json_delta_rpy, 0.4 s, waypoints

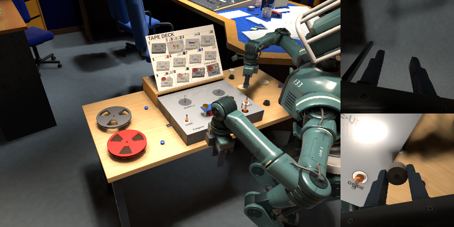R 320 -237 130, 0 -1 -100, -2 -100 1, 31. L 350 399 179, 0 0 -100, -55 83 0, 41. Base. Camera 274 1056 838, 28 -76 -59, -94 -34 -2

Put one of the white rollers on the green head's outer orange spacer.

{"right": {"position": {"x": -15.3, "y": 80.4, "z": 16.2}, "rotation": {"roll": 0.3, "pitch": 0.1, "yaw": 0.0}, "grip": 0.00}, "left": {"position": {"x": 0.0, "y": 0.1, "z": -0.2}}}
